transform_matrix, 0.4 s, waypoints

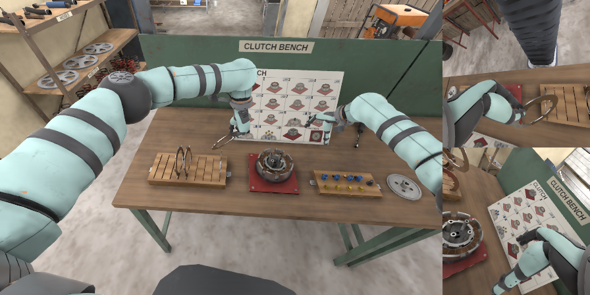R 643 -233 217, 0 0 -100, 83 56 0, 81, tips 13 -10 103, 18 89 104, 3 90 105. L 545 65 258, 32 40 -86, 53 68 51, 0, tips 13 -34 104, 14 -43 105, 6 -38 53. Base. Head 11 47. Camera 76 13 703, 66 13 -74, 19 -98 0
right matrix: -0.556 0.831 0.001 0.643 0.831 0.556 -0.003 -0.233 -0.003 0.000 -1.000 0.217; gripper: 0.081; thumb: 0.013 -0.010 0.103; index: 0.018 0.089 0.104; middle: 0.003 0.090 0.105
left matrix: -0.788 0.525 0.321 0.545 0.616 0.679 0.400 0.065 -0.008 0.512 -0.859 0.258; gripper: 0.000; thumb: 0.013 -0.034 0.104; index: 0.014 -0.043 0.105; middle: 0.006 -0.038 0.053
base: 0.000 0.000 0.000
head: 0.189 0.826

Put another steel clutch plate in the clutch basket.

right matrix: -0.556 0.831 0.002 0.643 0.831 0.556 -0.003 -0.233 -0.004 0.000 -1.000 0.217
left matrix: -0.486 0.594 0.641 0.544 0.874 0.340 0.347 0.028 -0.012 0.728 -0.685 0.242; thumb: 0.015 -0.043 0.101; index: 0.015 -0.034 0.101; middle: 0.006 -0.037 0.053
head: 0.188 0.825
